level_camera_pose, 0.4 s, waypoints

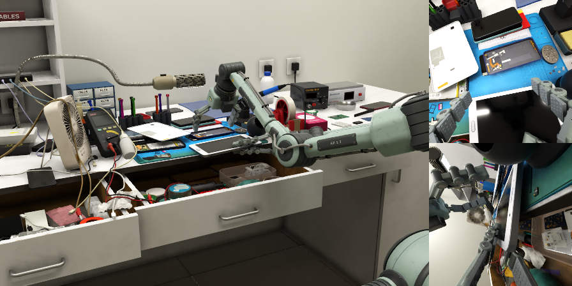R 68 462 1441, -99 12 8, 12 99 -1, 10. L -13 416 1518, -25 83 50, 90 0 43, 116. Camera 475, -1 30 96, 100 2 0
R517615610401512508512599499010 L497604630475583550590500543116

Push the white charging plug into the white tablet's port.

R517614610401514507514599499000 L486598608481589541592501540090
